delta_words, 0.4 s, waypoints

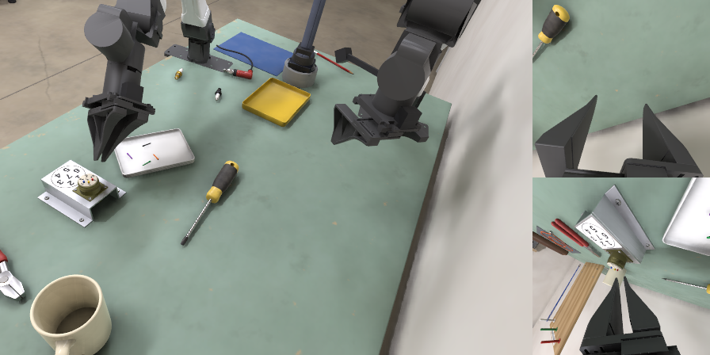R -222 467 463, 0 60 -80, 74 53 40, 10. L 220 389 502, -7 99 -8, 93 10 36, 75. Camera 555, 11 71 69, 99 -15 0

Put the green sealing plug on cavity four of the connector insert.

R right 26 down 14 away 32 tipaway 18 cw 28 tipright 23 L away 1 tipaway 0
